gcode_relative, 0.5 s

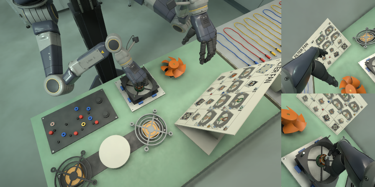R 442 41 51, 1 1 -100, 94 34 1, 6, tips 18 32 107, 18 61 108, 6 45 63, -10 42 56, -22 41 51. L 527 244 241, 0 0 -100, -100 0 0, 96, tips 15 12 123, 21 -106 124, 4 -106 125, -13 -107 122, -28 -104 102. Base. Camera 785 -153 680, -40 24 -88, 51 86 0

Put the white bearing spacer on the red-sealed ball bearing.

T1 G91 G1 X0.0 Y0.3 Z-2.4 A1.2 B1.1 C0.0 S0.0
